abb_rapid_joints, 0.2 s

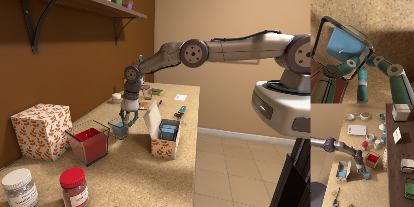R joints 1 86 33 50 -164, 614 -13 73, 19 -1 -98, -94 30 -18, 11, tips 0 -11 124, 12 7 123, -11 6 124. Torso joints 844. Camera 336 601 425, 23 -91 -36, -97 -25 1
MoveAbsJ [1.5,85.5,33.3,50.3,-163.9], vmax, fine, tool0;
g_MoveTo 11.1;
Set_thumb [0.0,-10.9,124.2];
Set_index [11.8,6.8,123.2];
Set_middle [-10.6,6.1,123.5];
Set_torso [844.3];

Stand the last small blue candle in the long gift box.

MoveAbsJ [1.5,85.5,33.5,50.3,-163.9], vmax, fine, tool0;
g_MoveTo 5.5;
Set_thumb [0.0,-11.4,122.8];
Set_index [7.3,3.8,123.3];
Set_middle [-7.7,4.2,123.6];
